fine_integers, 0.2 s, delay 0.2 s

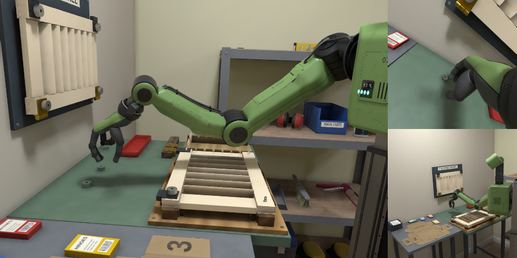R 668 -363 84, 0 -1 -100, 85 -53 0, 33, tips 15 23 124, 23 71 125, 6 72 126, -10 40 66. Base. Camera 745 459 364, -37 -90 -23, -93 37 4
66772,-36329,8363,27353,15228,-153,3336,1527,2286,12391,2343,7085,12499,635,7158,12570,-983,4033,6612,0,0,0

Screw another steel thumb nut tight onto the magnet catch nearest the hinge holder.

66778,-36348,7445,27352,15222,-152,3350,1541,2272,12392,2341,7104,12502,638,7176,12575,-981,4040,6669,-9,0,1
